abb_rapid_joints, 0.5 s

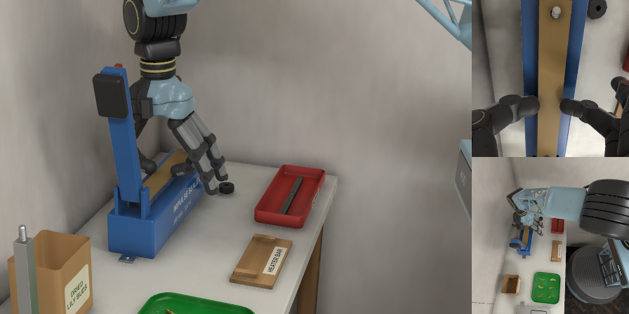R joints -21 47 -52 108 45 53 137, 654 -181 906, -5 1 -100, -98 17 5, 26, tips 0 -26 158, 30 95 176, 0 23 160, -30 96 176. Torso joints 491. Base. Camera 430 1016 1428, 8 -92 -37, -99 -10 3
MoveAbsJ [-21.1,46.8,-51.8,107.5,45.0,52.7,136.6], vmax, fine, tool0;
g_MoveTo 25.7;
Set_thumb [0.0,-26.2,158.5];
Set_index [30.3,95.1,176.0];
Set_middle [0.0,22.8,160.4];
Set_ring [-30.3,95.8,176.2];
Set_torso [490.6];
Set_base [0.0,0.0,0.0];

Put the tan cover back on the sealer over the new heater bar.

MoveAbsJ [-20.9,47.0,-51.5,107.6,45.3,52.3,136.4], vmax, fine, tool0;
g_MoveTo 29.2;
Set_thumb [0.0,-28.3,158.4];
Set_index [30.3,94.8,176.2];
Set_middle [0.0,25.1,160.4];
Set_ring [-30.3,96.4,175.5];
Set_base [-0.2,0.0,0.0];
